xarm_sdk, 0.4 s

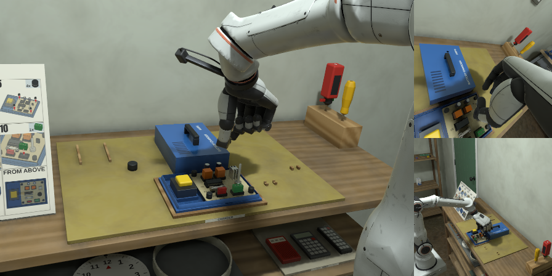R 556 -134 927, 6 4 -100, 52 -85 0, 10, tips 25 44 155, 25 89 157, 9 61 105, -14 57 94, -31 56 84. Base. Camera -108 389 1310, 75 -52 -41, -53 -84 9
arm.set_servo_cartesian([555.7, -133.9, 927.1, -179.9, -3.8, 31.3])
arm.set_gripper_position(61)
arm.move_thumb(24.6, 44.4, 154.6)
arm.move_index(24.6, 89.4, 157.0)
arm.move_middle(9.2, 61.4, 105.1)
arm.move_ring(-14.1, 56.9, 93.8)
arm.move_little(-30.6, 55.7, 84.0)
base.move(0.0, 0.0, 0.0)

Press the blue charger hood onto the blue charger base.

arm.set_servo_cartesian([584.3, -130.4, 931.1, -180.1, -3.6, 56.8])
arm.move_thumb(24.7, 44.5, 154.6)
arm.move_index(25.3, 89.4, 156.2)
arm.move_middle(9.1, 61.6, 105.5)
arm.move_little(-29.9, 55.1, 85.0)
